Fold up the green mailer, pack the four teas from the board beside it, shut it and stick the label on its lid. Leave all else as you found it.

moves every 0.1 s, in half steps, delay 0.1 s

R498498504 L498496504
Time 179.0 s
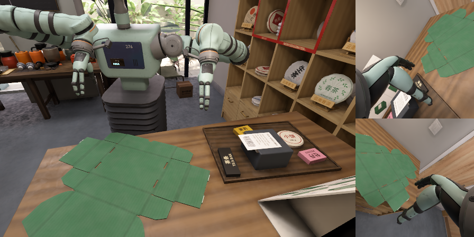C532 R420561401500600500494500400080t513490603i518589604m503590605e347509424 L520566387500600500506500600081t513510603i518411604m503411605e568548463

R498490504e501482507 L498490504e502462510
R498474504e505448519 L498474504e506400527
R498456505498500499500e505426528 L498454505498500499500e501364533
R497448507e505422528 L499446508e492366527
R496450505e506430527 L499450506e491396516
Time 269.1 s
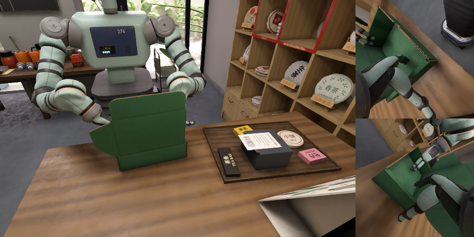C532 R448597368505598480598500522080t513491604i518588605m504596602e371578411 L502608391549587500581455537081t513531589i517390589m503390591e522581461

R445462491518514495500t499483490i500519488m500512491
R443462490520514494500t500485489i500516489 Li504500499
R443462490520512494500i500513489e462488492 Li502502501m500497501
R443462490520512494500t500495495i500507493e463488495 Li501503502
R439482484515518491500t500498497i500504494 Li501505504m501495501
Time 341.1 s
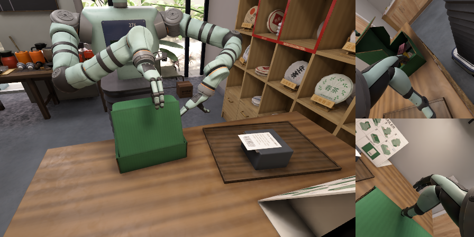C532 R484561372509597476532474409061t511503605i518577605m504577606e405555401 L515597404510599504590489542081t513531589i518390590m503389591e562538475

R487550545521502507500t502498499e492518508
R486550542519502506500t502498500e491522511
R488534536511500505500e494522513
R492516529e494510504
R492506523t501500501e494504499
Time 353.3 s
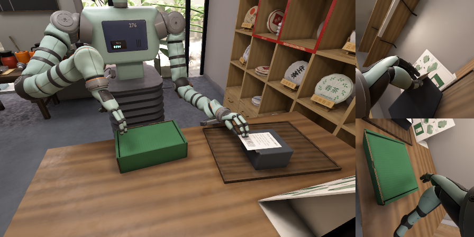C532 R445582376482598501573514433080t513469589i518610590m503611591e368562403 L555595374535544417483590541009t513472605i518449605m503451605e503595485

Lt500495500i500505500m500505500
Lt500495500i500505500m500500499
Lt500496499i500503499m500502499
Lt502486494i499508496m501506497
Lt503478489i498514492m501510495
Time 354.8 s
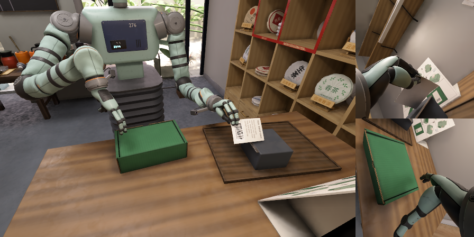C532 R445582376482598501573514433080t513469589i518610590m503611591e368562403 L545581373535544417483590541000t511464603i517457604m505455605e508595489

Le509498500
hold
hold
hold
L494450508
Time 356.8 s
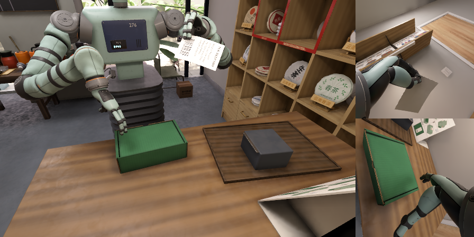C532 R445582376482598501573514433080t513469589i518610590m503611591e368562403 L505518385473545415514589543000t513464603i517457604m505457605e557558483

L458532510499534502500
L456556507499530502500
L453576503499526502500
L452590501500524500500
L452594501500524500500
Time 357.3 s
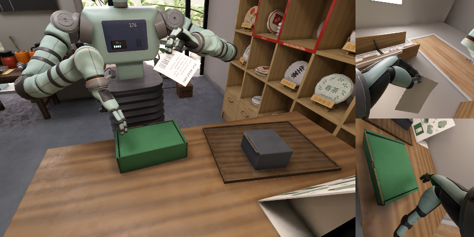C532 R445582376482598501573514433080t513469589i518610590m503611591e368562403 L492531387449544426525590537000t513464603i517457605m505457605e561552485

L451592502500524500500
L451592502500524500500
L451592502501524498500
L450594504501524498500
L452594505501522498500
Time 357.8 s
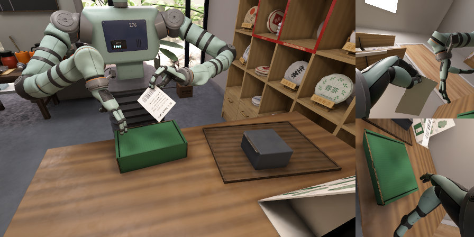C532 R445582376481598501573514433080t513469589i518610590m503611591e368562403 L480555387435543438531590530000t513464603i517457605m505457604e558553478

L458594506501518498500
L466588509501512498500
L479552508500506500500
hold
hold
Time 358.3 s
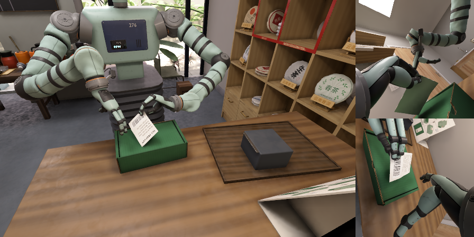C532 R445582375482598501573514433080t513469589i518610590m503611591e368562403 L468581389426544449536590524000t513464603i517457605m505457604e550560471

L499496502501500498500
L500500500
L500512500
L499524502
L503524503
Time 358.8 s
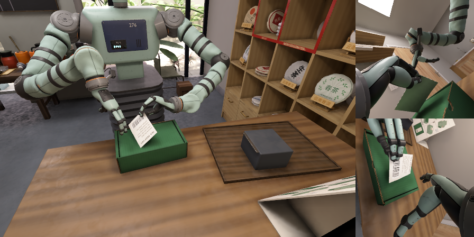C532 R445582376482598501573514433080t513469589i518610590m503611591e368562403 L468583389426544450537590525000t513464603i517457605m505457604e549560471

L508520506
L510516507
L510516507
L508516506
L507516503
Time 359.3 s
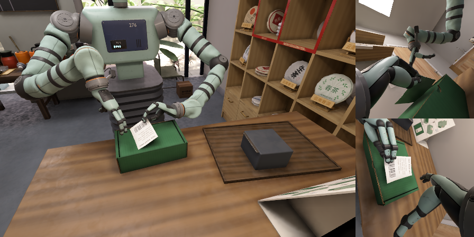C532 R445582376482598501573514433080t513469589i518610590m503611591e368562403 L471589390426544450536590525000t514464603i517457605m505457604e548563472

L503508503
hold
hold
hold
hold
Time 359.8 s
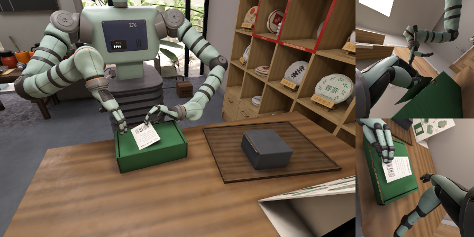C532 R445582376482598501573514433080t513469589i518610590m503611591e368562403 L472592390426544450537590525000t514464603i517457605m505457604e548563472

R523512508500498500500 L502496496500516500500
R543524512 L505496493500530500500
R532516507 L504498495500520500500
hold
L498496504501502498500
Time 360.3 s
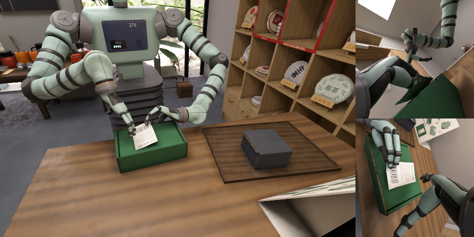C532 R451586377481598501573515434080t513469589i518610590m503611591e373564403 L472592389419544460539590519000t514464603i517457605m505457604e547559465

hold
L498496504500500500500
R501502503
R513520506
R522536510
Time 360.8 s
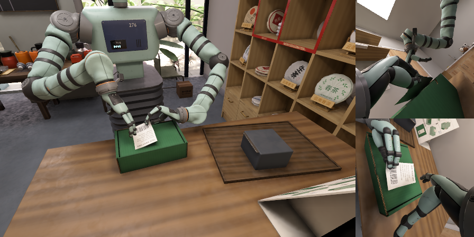C532 R451586377481598501573514434080t513469589i518610590m503611591e374564404 L472592390419544461540590519000t514464603i517457605m505457604e547559465

R516540509
R507538505
R501530503 Lt506480490i499515492m499510494
R498518504
R499508502 Lm499509495
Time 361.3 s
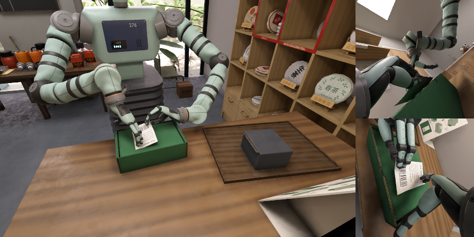C532 R455596378481598501573515434080t513469589i518610590m503611591e376569407 L472592390419544461540590519000t514464603i517457605m505457604e547559465

Lt505479490i498514493m501506497
Rm500500502 Li498513494m502503499
hold
R497504501m500500502 Lt503484493i498510495m501503498
Lt501495498i500504498m500502499
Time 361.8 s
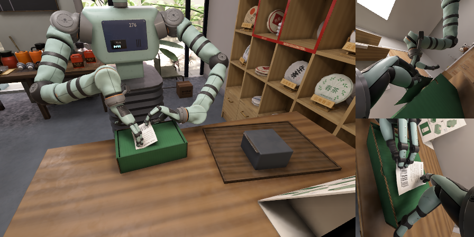C532 R455597378483599499574512433080t513469589i518610589m503611590e375570408 L472592390419544461540590519000t514464603i518456605m504457605e547559465

Lt500501500i501500499m499501499
Lt500502500m499500499
Rm500499502 Lt500503500i501499500m499499499
Lt500503500i500498500m499498500
Lt500506500i500494500m499493500
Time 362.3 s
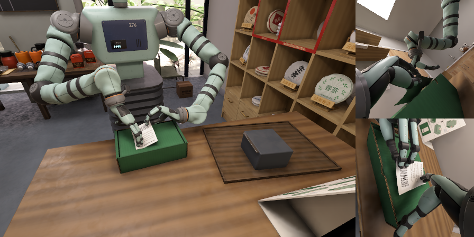C532 R455597378483599499574512433080t513469589i518610589m503612590e375570408 L472592390419544461540590519000t513466604i519455604m503456604e547559465

Rm501498502 Lt500511501i500492501m500490501
Lt500512501i499493501
Rm501498503 Lt500510501m501495501
Rm500497503 Lt499507500i499498500
Lm501499500
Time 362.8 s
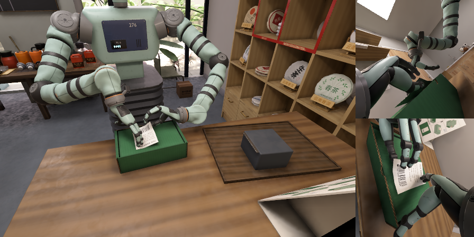C532 R455597378483599499574512433080t513469589i518610589m504612590e375570408 L472592390419544461540590519019t513478604i518447605m502446605e547559465

hold
Lt499500500
Rm500496503 Lt500499500
Lt500497500
hold
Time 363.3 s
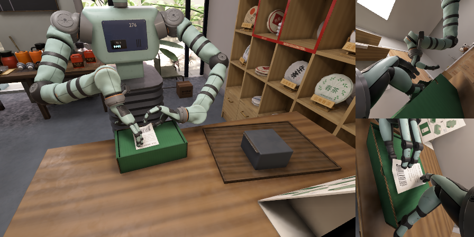C532 R455597378483599499574512433080t513469589i518610590m503612590e375570408 L472592390419544461540590519024t512482604i518446605m503445605e547559465

Lt501496500
hold
L498498499t501497500
Rm500496503 L496496498t501497500
hold
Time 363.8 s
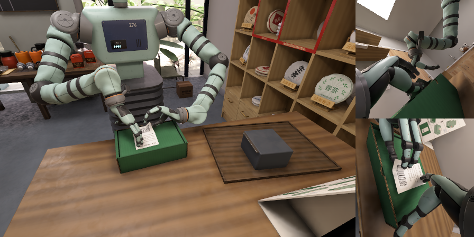C532 R455597378483599499574512433080t513469589i518610590m503612590e375570408 L472592390419544461540590519020t513478604i518446605m503445605e547559465

Rm501495503 L497498501
hold
hold
L523494512
Rm500495503 L545492522
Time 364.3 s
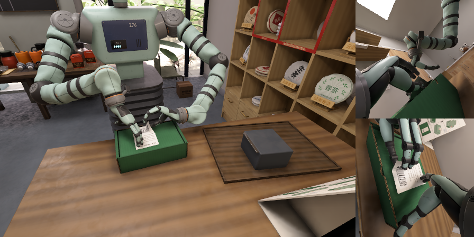C532 R455597378483599499574512433080t513469589i518610590m504611590e375570408 L472592390419544461540590519018t513476604i518446605m503445605e547559465

L547490518503498493500
L538492508509498484500
L532492497512498477500
L528494491514498473500
Rm501495504 L527494488515498471500
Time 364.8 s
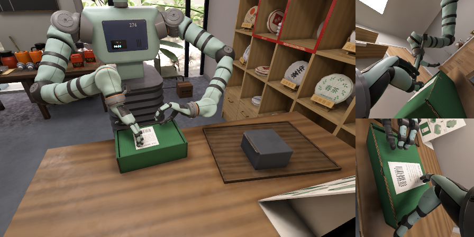C532 R455597378483599499574512433080t513469589i518610590m503611590e375570408 L484591392425555462549584525018t513476604i518446605m503445605e555550469

L527492488515496470500
Rm501494504 L526492490515496470500
L526494490515498471500
L519502491511498479500
L511512494507498488500
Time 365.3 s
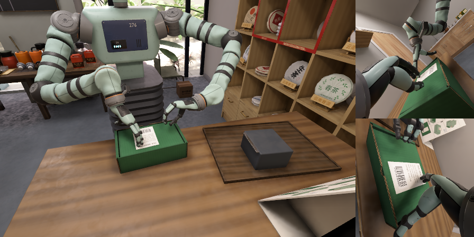C532 R455597378483599499574512433080t513469589i518610590m503611590e375570408 L492591389445578470568563537018t513476604i518446605m503445605e558534466

L503518497
Rm500494504 L497520501501500498500
L497512501
L497506501t500503501
Lt499505501
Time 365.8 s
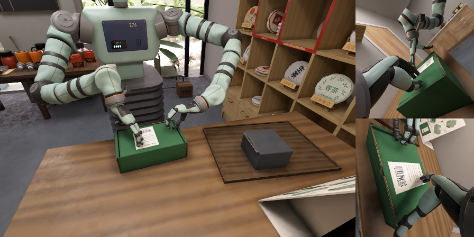C532 R455597378483599499574512433080t513469589i518610590m503611590e375570408 L494595389450582472571558540014t513472603i518446605m503445605e557533464

Lt499507502
Lt499508502
Rm501493504 L496506498t499509502
R499504502 L496508498t499509502
R520504509 Lt499511502
R541504516m502493504 Lt499512502
R550502520 Lt499513502
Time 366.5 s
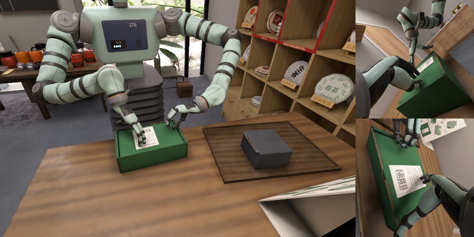C532 R457597379483599499573512433080t513469589i518610590m501609591e377570408 L494595389450582472571557540013t513471603i518446605m503445605e557534464

R548502519m505497503 Lt499514502
R529498515m505499502 Lt499515503
R504494515m506500502 L496508500
R488496538m505501501 Lt498517503
R477498558m503501500
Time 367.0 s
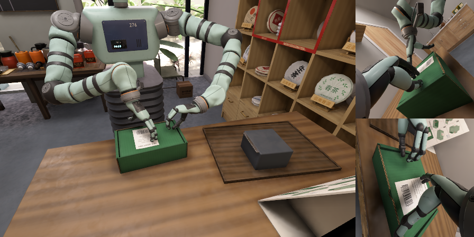C532 R467597384482598500573513433080t513469589i518610590m504607593e386570407 L494595389450582472571557540013t514471603i518446605m503445605e557534464

R481504544m501502499 Lt497519503
R487508519m499502498 Lt497520503
R471506496m498501498 Lt497521503
R449504482m498499500 Lt498521502
R440502478m497498501 Lt498522502
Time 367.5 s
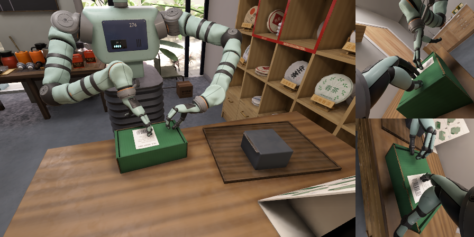C532 R460598391482598500574513433080t513469589i518610590m506612590e381573410 L494595389450582472571558540014t513472604i518446605m503445605e557533464

R442500479 Lt498523502
R461494489m498497502 Lt498523502
R482490505m498497502 Lt498524501
R485492535m499499501 Lt498524501
R480498557m500501500 Lt498525501
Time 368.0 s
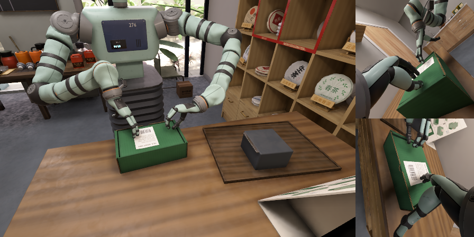C532 R449597390482598500574514434080t513469589i518610590m503610591e370572411 L494595389450582472571557540015t513473604i518446605m503445605e557533464

R485504544 Lt497525501
R497508521
R523506512e526512505 Lt497526501
R547502516
R560500522m502499500
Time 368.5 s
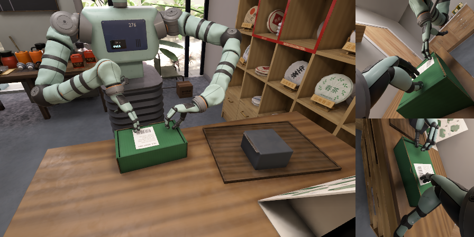C532 R449598399482598500573513433080t513469589i518610590m502611591e370575414 L494594388450582472571557540017t512475604i518446605m503445605e557533464

R558500521
R536500513 Lt498525502
Rm503499501
R500500500
hold
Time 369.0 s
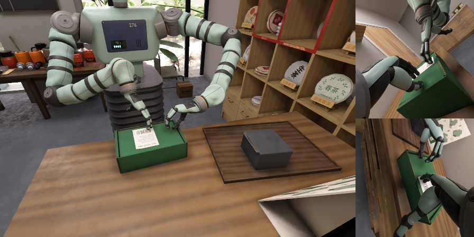C532 R460598403482598500573514433080t513469589i518610590m503611590e381577413 L494594388450582472571558540016t513474604i518446605m503445605e557533464

R499494497m502498501 L499508502t498530500i500496500m500497500
R490464493 L505478509t498537497i500490500m500491500
R478432486m500499501 L514446517t499544494i500485500m500486500
R457430474m499501500 L524434535t500539490i500483500m500483500
R433440464m498501500 L533434554t501522493i500482500m500482500
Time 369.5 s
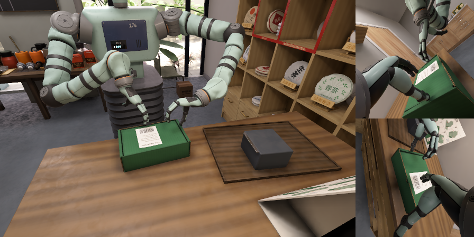C532 R457589400482598501573514434080t513469589i518610590m505610591e381574411 L496587391450582472571557540062t511509603i518435605m503435605e560529466

R420446458 L538438563t502500501i500482500m500481500
R423454457e438472488 L540442563t501493504i500483498m500482499
R453472473 L541444562t500492503
R484490491 L540450557t500495502
L526468535
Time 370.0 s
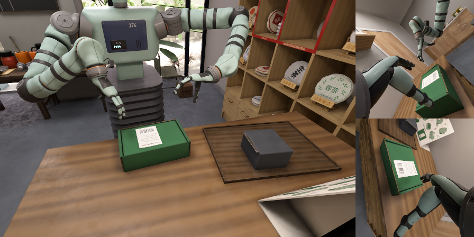C532 R441578391482598501574514434080t513469589i518610590m503611591e366567406 L507573406450582471571557540081t513515602i518412604m503411605e567514485

L510488513
hold
hold
hold
hold
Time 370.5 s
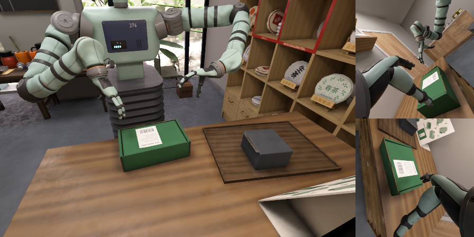C532 R441578390481598501573514434080t513469589i518610590m503611591e366566406 L510569410450582472571558540081t513512603i518412604m503409604e568511490

L497496503
L498496504
hold
L497498503
hold
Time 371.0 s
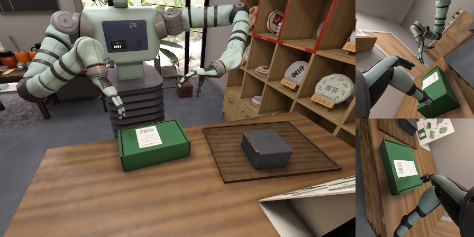C532 R441578390481598501573514434080t513469589i518610590m503611591e366566406 L510569410450582472571558540081t513512603i518412604m503409604e568511490

hold
hold
hold
hold
hold
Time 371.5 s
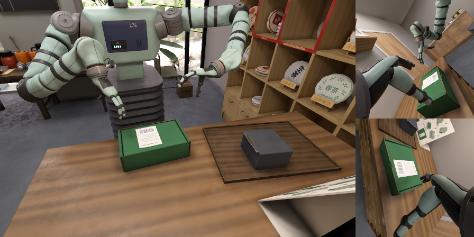C532 R441578390481598501573514434080t513469589i518610590m503611591e366566406 L510569410450582472571558540081t513512603i518412604m503409604e568511490

done
